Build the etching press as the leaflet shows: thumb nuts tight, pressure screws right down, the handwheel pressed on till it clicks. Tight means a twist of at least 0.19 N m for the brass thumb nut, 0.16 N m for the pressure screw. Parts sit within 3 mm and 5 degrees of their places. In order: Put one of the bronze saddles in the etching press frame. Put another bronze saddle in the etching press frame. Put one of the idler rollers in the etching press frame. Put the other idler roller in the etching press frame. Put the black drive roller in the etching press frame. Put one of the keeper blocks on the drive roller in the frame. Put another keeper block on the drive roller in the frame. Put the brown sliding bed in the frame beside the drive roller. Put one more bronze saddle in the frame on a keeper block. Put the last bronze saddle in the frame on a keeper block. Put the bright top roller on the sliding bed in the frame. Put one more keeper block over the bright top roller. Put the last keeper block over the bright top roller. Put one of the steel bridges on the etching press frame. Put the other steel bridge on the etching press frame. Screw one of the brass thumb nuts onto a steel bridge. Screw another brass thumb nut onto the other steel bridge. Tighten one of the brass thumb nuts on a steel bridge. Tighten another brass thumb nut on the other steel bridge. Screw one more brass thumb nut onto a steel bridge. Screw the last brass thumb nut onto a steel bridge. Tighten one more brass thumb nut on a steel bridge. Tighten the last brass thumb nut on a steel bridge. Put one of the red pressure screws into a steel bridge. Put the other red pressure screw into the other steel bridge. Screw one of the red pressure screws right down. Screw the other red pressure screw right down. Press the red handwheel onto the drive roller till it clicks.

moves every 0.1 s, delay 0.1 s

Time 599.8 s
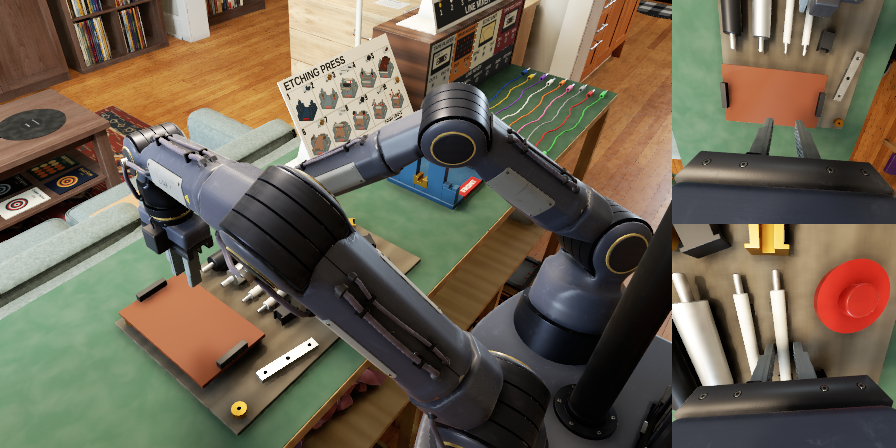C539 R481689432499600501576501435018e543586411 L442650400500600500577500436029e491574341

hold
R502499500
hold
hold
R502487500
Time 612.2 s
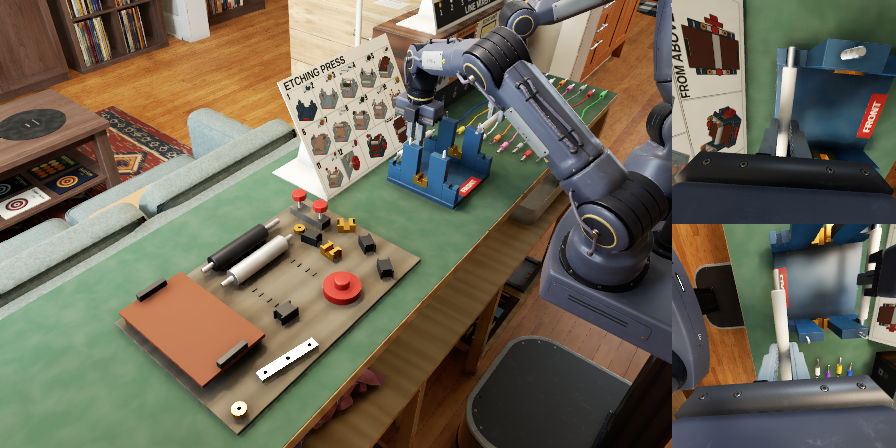C539 R600650534500600499424500565015e672560534 L555675544500600500577500436015e573589473

L500506499
L500507499
L501507499
L501504499
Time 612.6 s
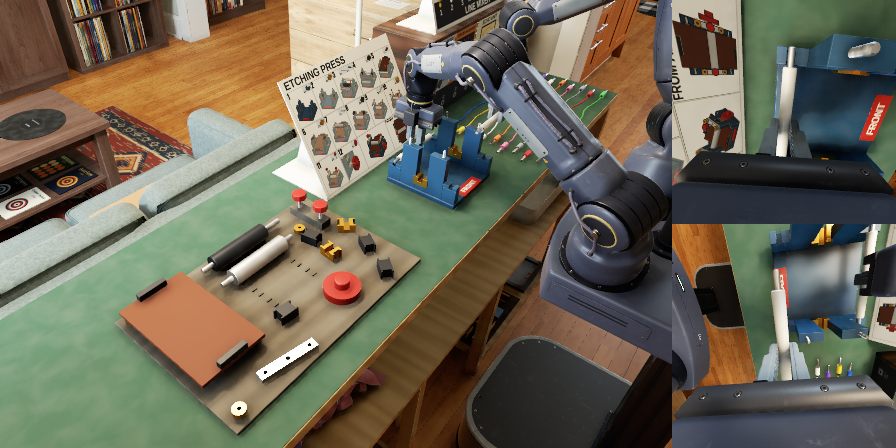C539 R600650534500600499424500565015e672560534 L555678544500600500577500436015e572590473

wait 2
L501499499500500500514
L501499500500500500507
hold
L501499499
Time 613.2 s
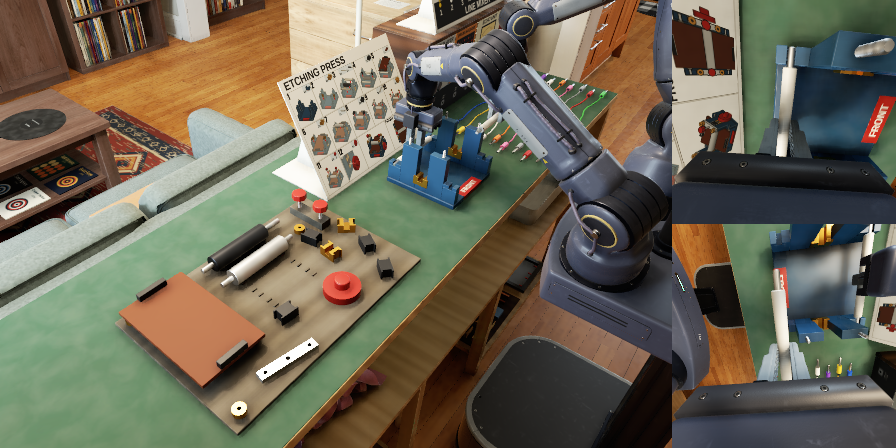C539 R600650534500600499424500565015e672560534 L555679544500600500577500436020e572590474

L501497499
L500489499
L500478499
L501467499
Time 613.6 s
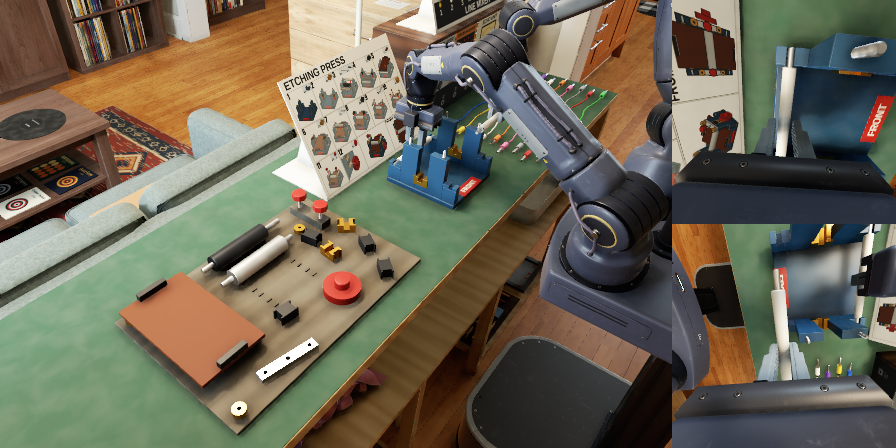C539 R600650534500600499424500565015e672560534 L555676544500600500577500436022e573588473

L501459499
L500454499
R499499498 L498454496
R492500491 L489465485
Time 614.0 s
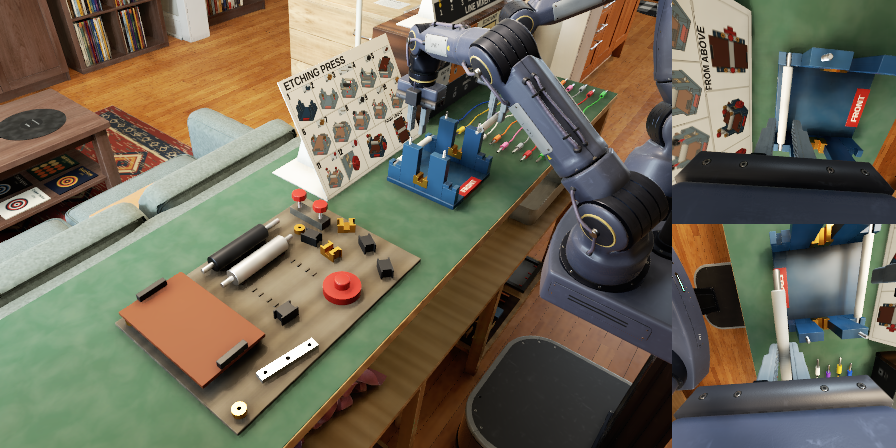C539 R600650534500600499424500565015e672560534 L554659544500600500577500436022e576583469

R484502482 L478477474
R475504473500499500500 L471489465
R472506470 L471496465
R478513475500499501500 L476499470
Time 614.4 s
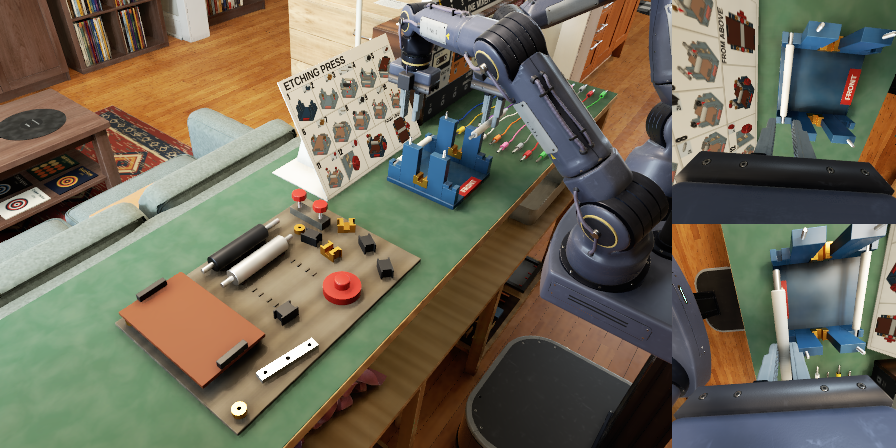C539 R592651525500600499423501564015e662562532 L545650533500600500577500436022e573579459

R487521484 L483500478
R496525493 L492499489
R500528498 L498499496
R501528501
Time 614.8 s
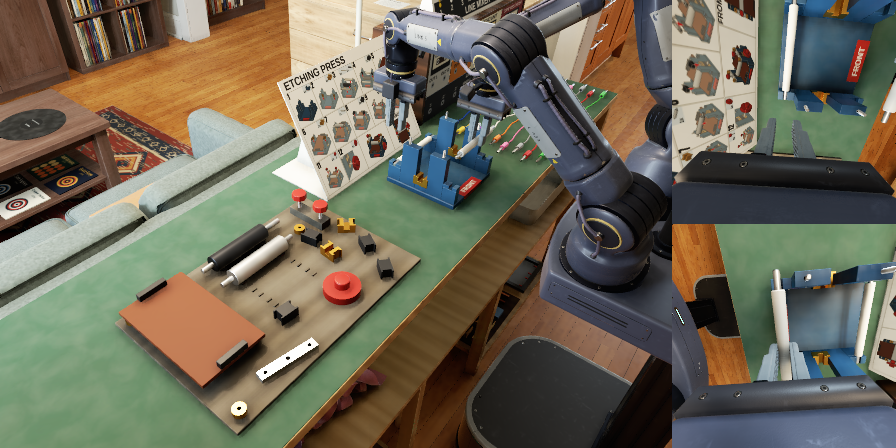C539 R586661520500600499423500564015e654566531 L538650525500600500577500436022e572578455

R501528500
R501525500
R502521500
R502512500
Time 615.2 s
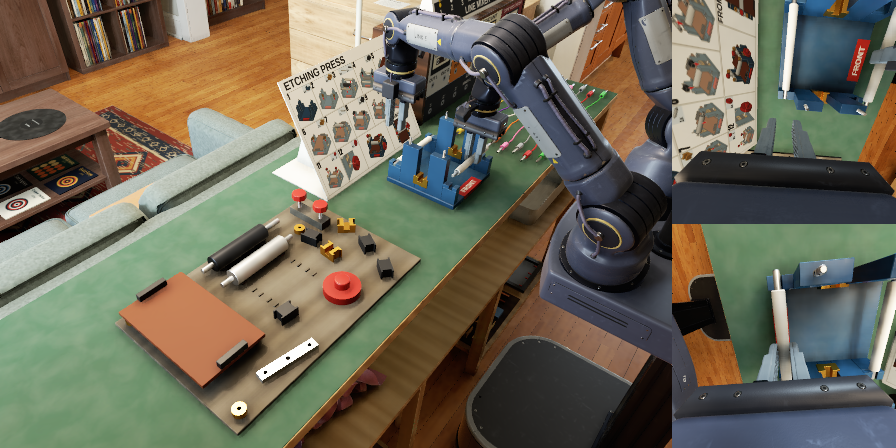C539 R586672520500600499423500564015e649569532 L538650525500600500577500436022e572578455

hold
hold
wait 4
L502499500
hold
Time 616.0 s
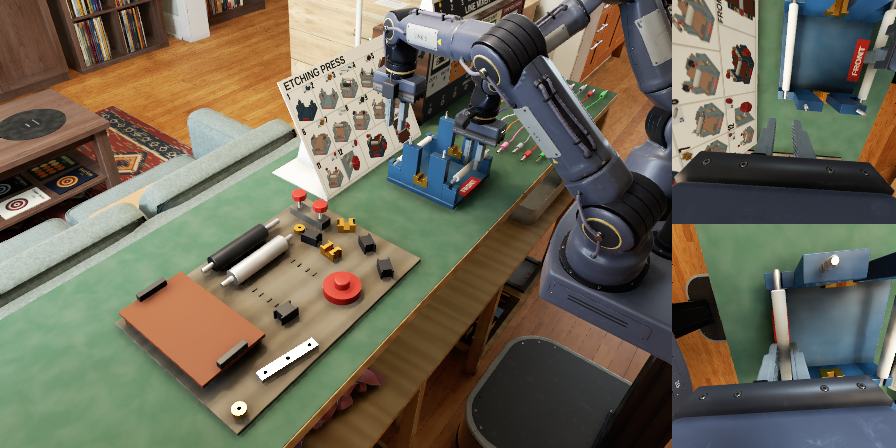C539 R586674520499600499423500564015e649569532 L538650525500600500577500436022e572578455

hold
L501499500
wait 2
R501501499
R501503499500499500500
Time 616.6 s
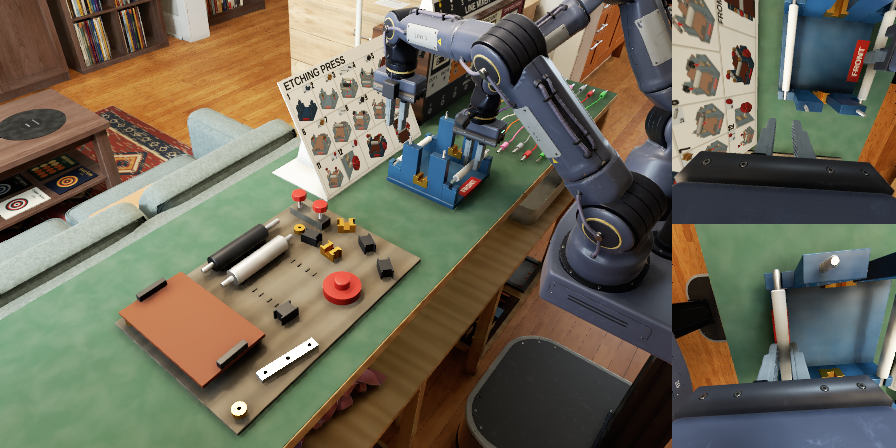C539 R586675520499600499423500564015e649569532 L538650525500600500577500436022e572578455

R501505500
R501506500
R502507500
R502507500
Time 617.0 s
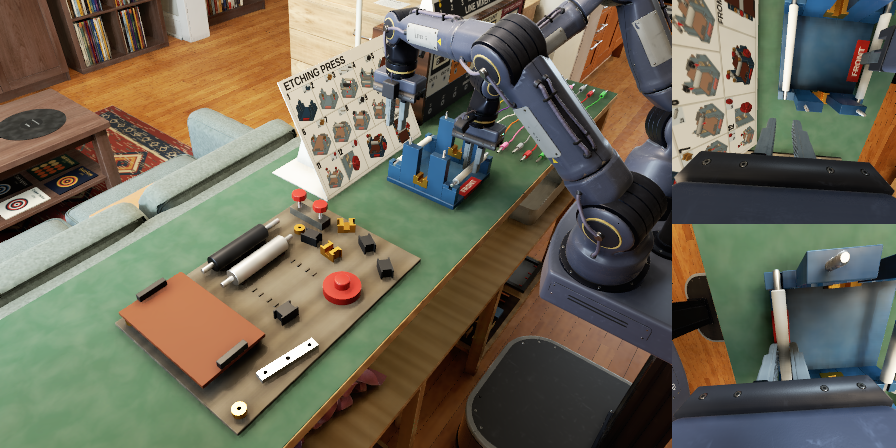C539 R586678520499600499422500563015e647570532 L538650525500600500577500436022e572578455

R502505500
hold
hold
R501500499500499500515 L496499487500498500528
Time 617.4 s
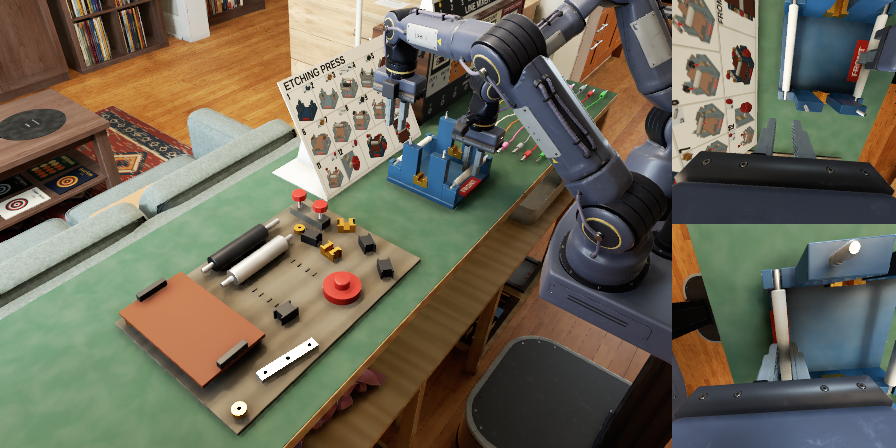C539 R586679520499600500423500564015e647571532 L538650525500600500577500436022e572578455

R501498499500499500507 L491499474500496500500
R501490499 L486499462500494500500
R501479499 L484499455500493500500
R501468499 L483499451500493500500
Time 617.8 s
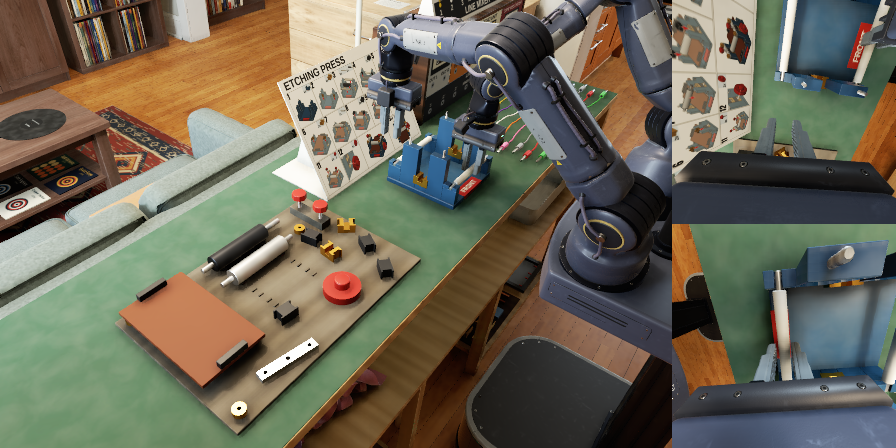C539 R586675520500600500422500563022e649569532 L533650511500600500582500442033e572574445

R501461499500500500500 L482499450500493500500
R501456500 L482500451500492500500
R501456500 L482499452500492500500
R501464500 L483499452499493500500
